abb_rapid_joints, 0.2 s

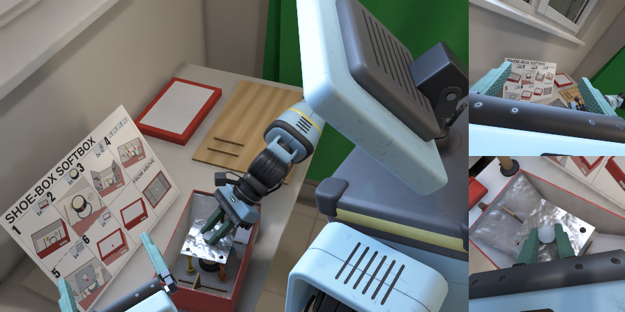R joints 94 21 -102 109 -138 38 42, 435 91 110, 29 66 -69, 91 -41 0, 26. L joints 17 45 67 136 -79 77 9, 332 423 472, 89 -45 -7, -43 -87 24, 110. Torso joints 468. Base. Camera -24 625 1027, 43 -59 -69, -81 -59 0
T_ROB_R: MoveAbsJ [94.4,21.4,-102.3,109.0,-137.8,38.2,41.7], vmax, fine, tool0;
T_ROB_R: g_MoveTo 26.2;
T_ROB_L: MoveAbsJ [17.2,45.5,66.6,135.9,-79.3,76.8,9.2], vmax, fine, tool0;
T_ROB_L: g_MoveTo 110.0;
Set_torso [468.4];
Set_base [0.0,0.0,0.0];

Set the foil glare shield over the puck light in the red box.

T_ROB_R: MoveAbsJ [94.2,21.5,-102.3,109.2,-138.2,38.5,41.8], vmax, fine, tool0;
T_ROB_R: g_MoveTo 0.0;
Set_base [0.0,-0.1,0.0];
